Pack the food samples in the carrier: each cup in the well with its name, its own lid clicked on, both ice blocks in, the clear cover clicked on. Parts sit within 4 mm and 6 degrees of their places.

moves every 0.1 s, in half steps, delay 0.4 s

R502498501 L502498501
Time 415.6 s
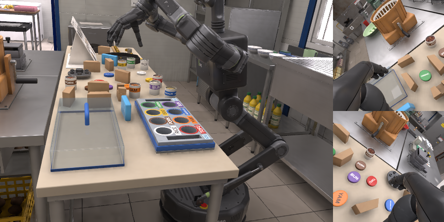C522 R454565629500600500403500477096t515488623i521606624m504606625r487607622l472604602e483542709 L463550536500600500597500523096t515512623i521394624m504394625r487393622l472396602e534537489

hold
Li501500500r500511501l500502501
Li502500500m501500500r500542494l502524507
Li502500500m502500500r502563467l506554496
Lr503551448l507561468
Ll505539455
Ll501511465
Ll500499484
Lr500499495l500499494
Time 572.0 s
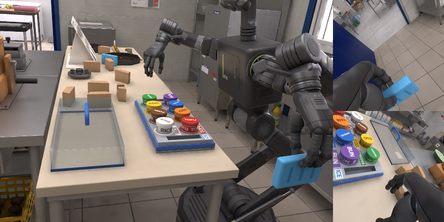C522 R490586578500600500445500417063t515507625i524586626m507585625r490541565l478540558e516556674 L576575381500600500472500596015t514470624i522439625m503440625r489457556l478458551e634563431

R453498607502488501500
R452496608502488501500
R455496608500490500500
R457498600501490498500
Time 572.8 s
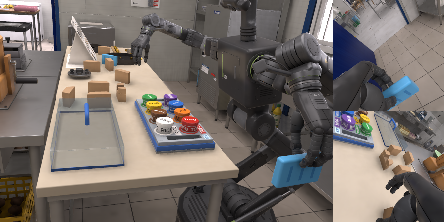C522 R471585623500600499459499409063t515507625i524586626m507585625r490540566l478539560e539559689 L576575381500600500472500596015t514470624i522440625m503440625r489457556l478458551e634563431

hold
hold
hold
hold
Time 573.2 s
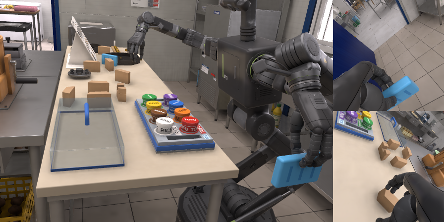C522 R465585637500600499464500407063t515507625i524586626m507585625r490540566l478539560e539559688 L576575381500600500472500596015t514470624i522440625m503440625r489457556l478458551e634563431

hold
R499502502
R498502504
hold
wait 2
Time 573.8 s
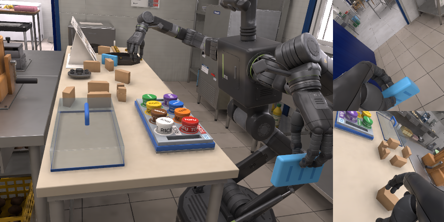C522 R465585638500600500464500407063t515507625i524586626m507585625r490540566l478539560e538559688 L576575381500600500472500596015t512470624i522440625m503440625r489457556l478458551e634563431

B501498500
B503491500
B506482499
B509472499
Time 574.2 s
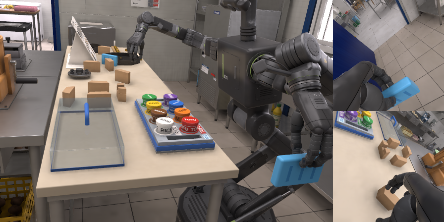C522 R465585638500600500464500407063t515507625i524586626m507585625r490540566l478539560e538559688 L576575381500600500472500596015t512470624i522440625m503440625r489457556l478458551e634563431

B512463499
B514455499
R497500501 B516449499
B518443499
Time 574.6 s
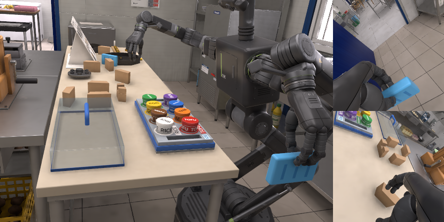C522 R462584642500600500464500407063t515507625i524586626m507585625r490540566l478539560e536559692 L573576385500600500472499596015t512470624i522440625m503439625r489457556l478458551e632563434

B519440498
B520437498
B521436498
B520438499
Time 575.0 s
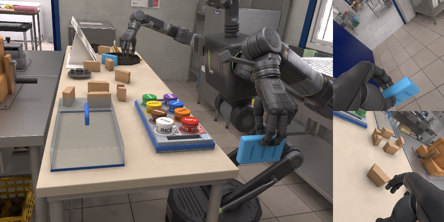C522 R450585661500600500463500407063t515507625i524586626m507585625r490540566l478539560e526559709 L560575404500600500472500596015t512470624i522440625m503439625r489457556l478458551e620563451

B520439499
B519443499
B517448498
B514454498
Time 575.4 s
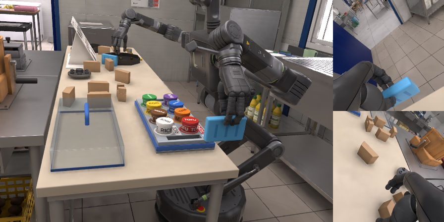C522 R434585687500600500463500407063t515507625i524586626m507585625r490540566l478539560e510559733 L543575428500600500473500596015t512470624i522440625m503439625r489457556l478458551e604563474

B512462499
B510469500
B507479500
B504488499
